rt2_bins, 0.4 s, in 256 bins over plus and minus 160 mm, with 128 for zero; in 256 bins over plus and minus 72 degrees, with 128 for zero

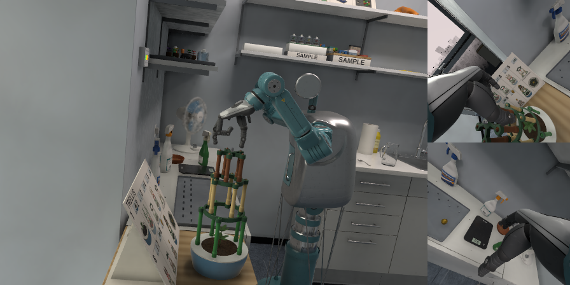R 411 -290 347, 0 0 -100, 100 0 0, 96, tips 15 -12 123, 21 106 124, 4 106 125. L 441 625 390, 1 4 -100, -100 -4 -1, 47, tips 15 -3 125, 15 -85 125, 6 -44 74. Base. Camera 420 1710 607, 6 -98 -20, -99 -8 12

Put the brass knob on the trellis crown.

0 128 128 128 128 128 128 0 128 128 128 128 128 128 128 128 128 135 57 99 127 128 123 176 128 122 128 128 133 128 128 128 128 128 128 128
